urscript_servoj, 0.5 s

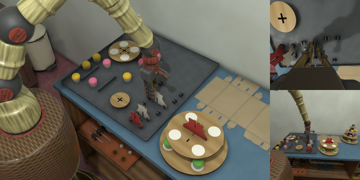R joints 24 30 24 99 0 27 -116, 536 -219 849, 1 0 -100, 100 5 1, 18. Torso joints 251. Base. Camera -144 -846 1899, 45 50 -74, 68 -73 -7
servoj([0.4111, 0.5187, 0.4157, 1.7242, 0.0049, 0.4712, -2.0328])
rq_move(220)
set_torso([0.251])
set_base([0.000, 0.000, 0.0000])

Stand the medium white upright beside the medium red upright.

rq_move(255)
set_base([0.000, 0.000, 0.0001])
